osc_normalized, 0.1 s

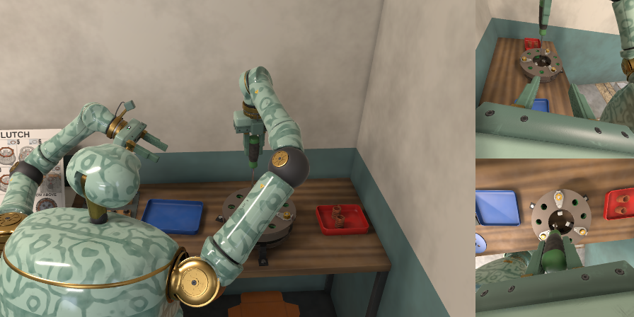R 562 -255 299, 1 0 -100, 42 -91 0, 29. L 494 9 285, 0 -91 -42, -100 0 0, 52. Base. Camera -515 -482 991, 81 21 -55, 26 -97 2

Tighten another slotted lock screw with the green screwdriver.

[-0.039, 0.009, 0.001, -0.006, -0.001, 0.316, 1.00, 0.000, 0.000, 0.000, 0.000, 0.000, 0.000, 0.05, 0.000, 0.000, 0.000]
